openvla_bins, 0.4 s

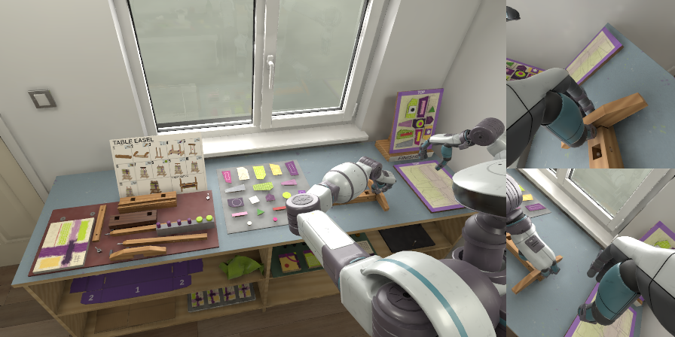R 771 -32 1313, -2 75 67, -44 -61 66, 56, tips 21 20 153, 30 96 154, 6 97 154. L 609 106 1473, 1 54 84, -95 26 -15, 14, tips 16 -41 153, 29 -73 154, 5 -77 154. Base. Camera 1112, 2 -75 -67

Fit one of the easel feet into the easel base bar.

128 128 128 128 128 128 122 128 128 128 128 128 128 128 128 128 129 130 130 126 116 141 0 128 128 128 128 128 128 128 128 128 128 128 128
